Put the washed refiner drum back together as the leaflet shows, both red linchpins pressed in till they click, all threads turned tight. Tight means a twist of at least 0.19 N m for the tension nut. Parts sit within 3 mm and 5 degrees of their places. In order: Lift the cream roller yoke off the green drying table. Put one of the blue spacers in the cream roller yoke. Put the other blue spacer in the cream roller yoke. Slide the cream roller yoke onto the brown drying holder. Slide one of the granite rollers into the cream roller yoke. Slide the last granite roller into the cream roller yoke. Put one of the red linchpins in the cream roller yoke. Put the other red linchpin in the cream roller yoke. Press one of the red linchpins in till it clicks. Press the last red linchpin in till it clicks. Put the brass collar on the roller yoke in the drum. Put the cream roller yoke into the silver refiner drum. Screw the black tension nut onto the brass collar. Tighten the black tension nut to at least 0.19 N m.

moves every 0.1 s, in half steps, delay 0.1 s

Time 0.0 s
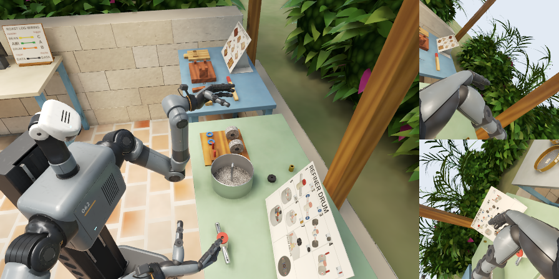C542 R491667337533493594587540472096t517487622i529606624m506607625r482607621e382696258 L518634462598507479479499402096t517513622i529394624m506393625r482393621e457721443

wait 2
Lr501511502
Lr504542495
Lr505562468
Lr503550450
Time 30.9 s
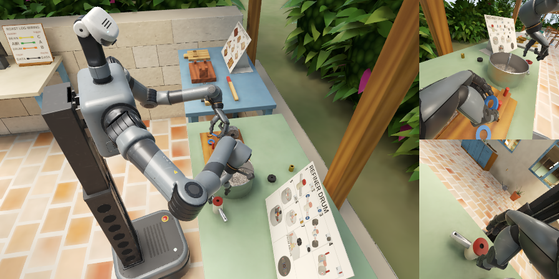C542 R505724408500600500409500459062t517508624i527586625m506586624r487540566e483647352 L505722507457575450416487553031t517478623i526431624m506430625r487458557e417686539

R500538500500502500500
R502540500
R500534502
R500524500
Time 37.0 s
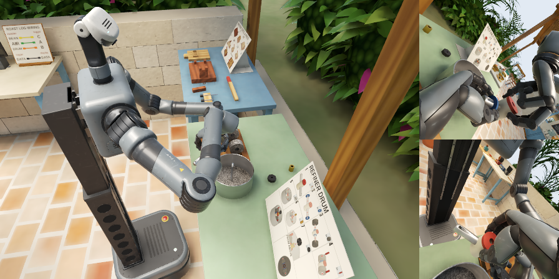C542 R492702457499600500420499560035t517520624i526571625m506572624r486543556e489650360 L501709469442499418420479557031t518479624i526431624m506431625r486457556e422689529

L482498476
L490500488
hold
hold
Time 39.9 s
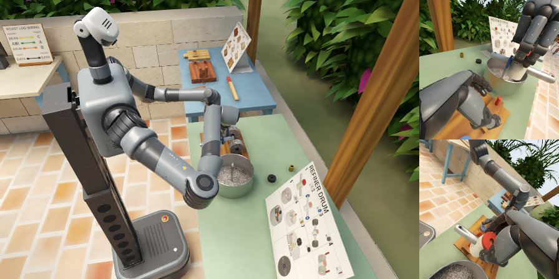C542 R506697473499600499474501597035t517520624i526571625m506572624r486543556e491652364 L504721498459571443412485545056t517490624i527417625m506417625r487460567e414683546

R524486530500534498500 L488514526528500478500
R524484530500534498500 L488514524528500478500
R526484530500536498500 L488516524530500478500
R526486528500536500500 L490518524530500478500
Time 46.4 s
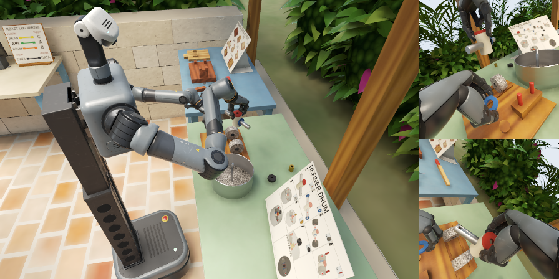C542 R530687501500600499578501562035t516520624i526571625m506572624r486543556e500661398 L502722519515590458404522515032t517480624i525432624m506431625r487458557e383684551

L504472510468486492500
L504474510468486494500
L506472510468486494500
L506474510468484492500
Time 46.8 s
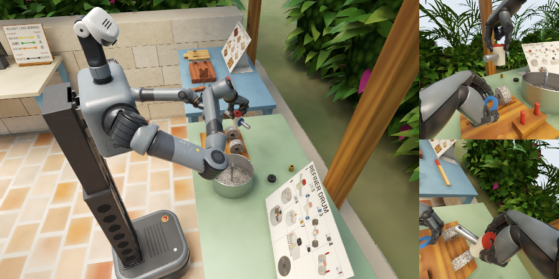C542 R530687501500600499578501562035t516520624i526571625m506572624r486543556e500661398 L504715520525576440405530498032t517480624i525432624m506431625r487458557e379684549

L504474510468484492500
L504474510468486492500
Rt505532490 L506474508470486492500
L504476508470486494500
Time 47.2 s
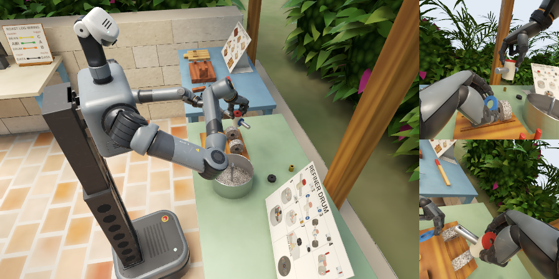C542 R530687501500600499578501562035t517520624i526571625m506572624r486543556e500661398 L505709522537557427408533479032t517480624i525432624m506431625r487458557e376687546

L504474508468486494500
L504474508468486492500
L506474508468486492500
L506474506468486492500
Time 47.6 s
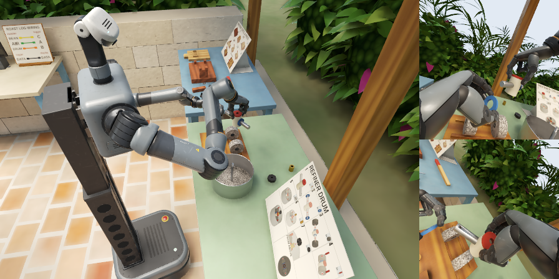C542 R530687501500600499578501562035t517520624i526571625m506572624r486543556e500661398 L507702524548536420413531461032t517480624i525432624m506431625r487458557e374690540

L506474506468486492500
L506474504468486492500
L510474498468486492500
L514476492470486494500
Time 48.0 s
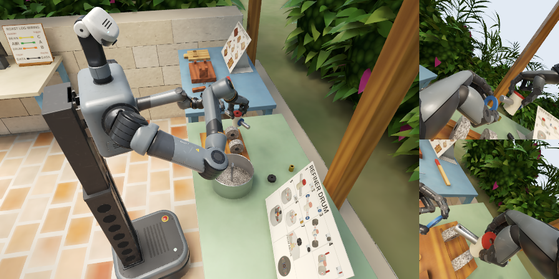C542 R530687501500600499578501562035t517520624i526571625m506572624r486543556e500661398 L509696525558513420420525446032t517480624i525432624m506431625r487458557e374694532

L518484482482490496500
L520492476494496498500
L514496482
L504500494
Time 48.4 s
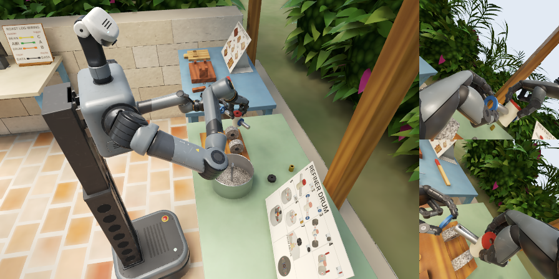C542 R530687501500600499578501562035t517520624i526571625m506572624r486543556e500661398 L514693521563502423424520438032t517480624i525432624m506431625r487458557e376696527

hold
hold
hold
hold
L506502496496504498500
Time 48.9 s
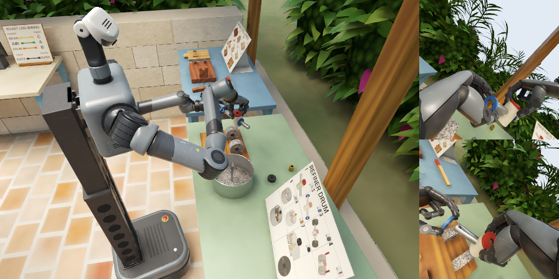C542 R530687501500600499578501562035t517520624i526571625m506572624r486543556e500661398 L514693521563502423424520438032t517480624i525432624m506431625r487458557e377696527

L512502494492506494500
L512498490
L510498488
L510498484
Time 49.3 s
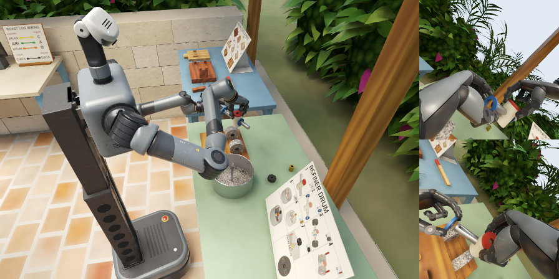C542 R530687501500600499578501562035t517520624i526571625m506572624r486543556e500661398 L516693520561498421423520440032t517480624i525432624m506431625r487458557e380698524

R498496500t503532490 L512498482
L518498474
L524498466
L528498462
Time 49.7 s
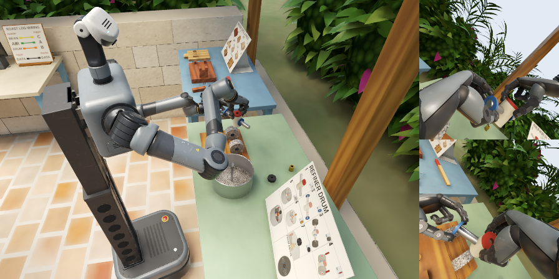C542 R530687501500600498578501562035t517520624i526571625m506572624r486543556e500661398 L519693516561498421423520440032t517480624i525432624m506431625r487458557e383698524

L528498462
L522498468
L514500476
L506500488
